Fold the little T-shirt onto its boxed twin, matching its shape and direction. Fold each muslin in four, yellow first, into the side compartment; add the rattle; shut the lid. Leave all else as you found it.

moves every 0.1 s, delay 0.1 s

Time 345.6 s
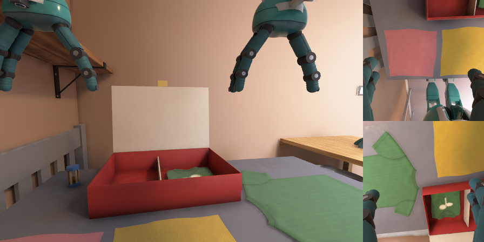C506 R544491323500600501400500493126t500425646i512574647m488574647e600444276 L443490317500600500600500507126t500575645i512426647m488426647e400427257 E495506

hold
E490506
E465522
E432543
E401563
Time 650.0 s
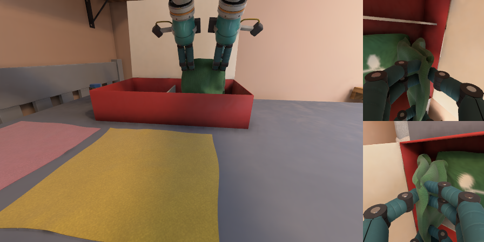C522 R528504379503578562486562423002t500489644i512508645m488509644e572437289 L504502383513579560506439579004t500511644i512490644m488490645e434445308 E508522

R498508486495500501500 L499507486495500501500
R498508486493499501500 L498508486493500501500
R499509486493499501500 L499509486492501501500
R499510486492500501500 L499510486492501501500
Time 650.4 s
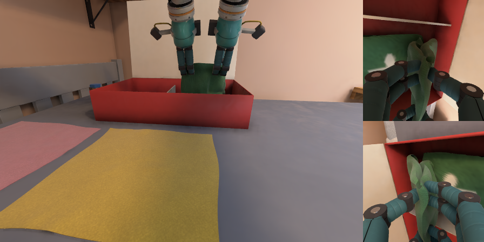C522 R527508373501584555485555417002t500489644i512509645m488509645e574437288 L503506376513584553507446584004t500511644i512490645m488490645e433445308 E508522

R499510487492500501500 L499510487492501501500m500514494
R498510488492499501500 L498510488492500501500
R499510489491499501500 L498510489491500501500
R499509490491499501500 L499509490491501501500i500514494
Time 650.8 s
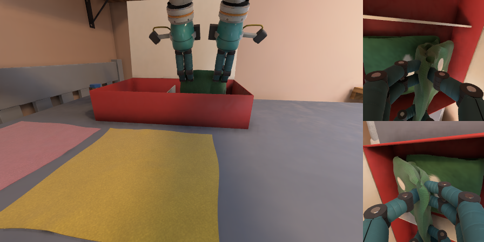C522 R527513367500590543485542410002t500490644i512509645m488509645e575439289 L502511370512591540509458591004t500511644i512489645m488489645e433447308 E508522

R499508491491499501500 L499509491491501501500
R499508491491499502500i500486494 L499508492491500501500m500515494
R499508492491500502500 L499508493491500501500
R500507493491500501500 L499507493492501501500
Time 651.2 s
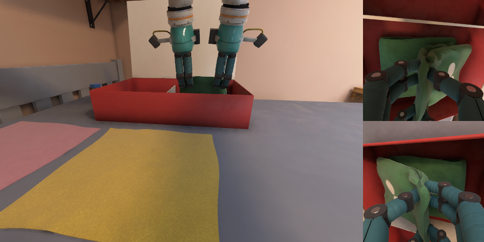C522 R526516363497595532485531406002t500490643i512509645m488509645e574443290 L502514367511595529510470595004t500510644i512489645m488489645e434449309 E508522

R499507493492499501500 L499508492492501502500
R499508492492499501500m500486494 L500508492492501501500
R499507492492499501500 L500507492492500501500
R499506493493499501500 L499506493493500501500
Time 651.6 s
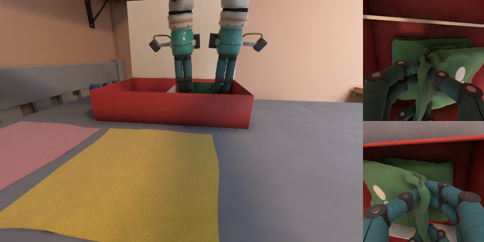C522 R526519360496598520486519403002t500490643i512509645m488509645e573446291 L502518363510598518511481598004t500510643i512489645m488489646e436452309 E508522

R499507493494500501500 L499506494494501501500
R500506494494500501500 L499506494494501501500
R499505495494500501500 L500506495494500501500
R500505495495499500500 L500505495495500501500
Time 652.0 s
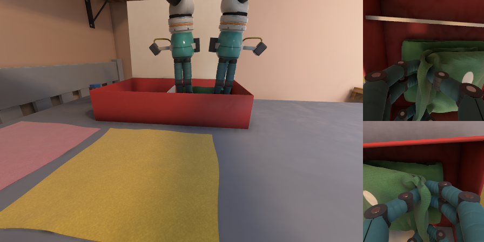C522 R525522357494599510486509401002t500490643i512509645m488509645e572449292 L501521360508599508512491599004t500510643i512489645m488489646e439454309 E508522

R500505495496499500500 L500504495496500500500
R500503497497500501500 L499503496497500500500
R500502498
R500501499499500500500
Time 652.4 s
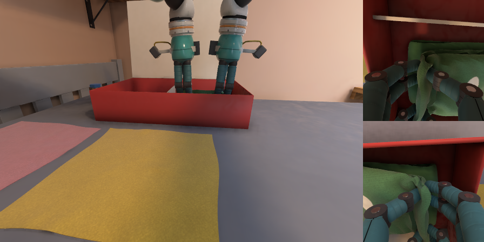C522 R526523356493600507486506401002t500490643i512509645m488509645e571450292 L501522359508600504512495599004t500510643i512489645m488489646e439455310 E508522

hold
hold
hold
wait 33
R501499501499500500500t500517492i500486494m500486494 L500500501499500501500t500483491i500514494m500515493
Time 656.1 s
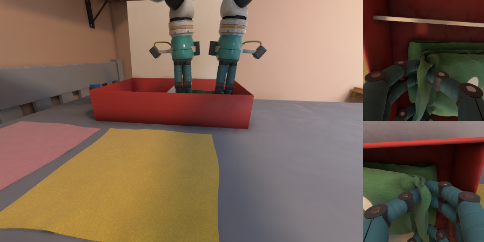C522 R526523356494600506487505401002t500490643i512509645m488509645e571450292 L501522359508600504512495599004t500510643i512489645m488489646e439455310 E508522

R502499501498500500500t500510495i500492496m500492496 L501500501498500501500t500490496i500508497m500509496
R501499501t500497501i500503500m500503500 L501500501498500500500t500503501i500498500m500499500
R500499501498500500500t500492502i500507501m500507501 L500500501498500500500t500509502i500494501m500494501
R500499501498500501500t500487502i500512501m500512501 L500500500498500500500t500513502i500490501m500490501
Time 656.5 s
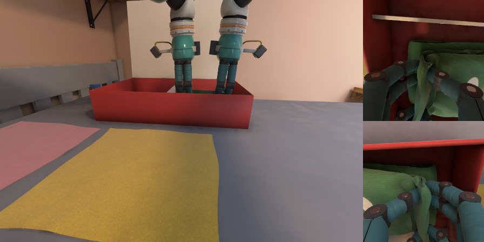C522 R526523356494600503487502401011t500485645i512514646m488514646e569451292 L501522359507600501512498599013t500515645i512485646m488485647e441456310 E508522

R500500500498500501500t500490502i500508501m500508501 L500500500498501500500t500509502i500493501m500493501
R501500500498500500500t500491500i500509500m500508500 L500499501498501501500t500509501i500493500m500492500
R500499500498500500500t500496500i500504500 L500499501498500501500t500504500m500496500
R500498500498500500500 L500498500498500500500
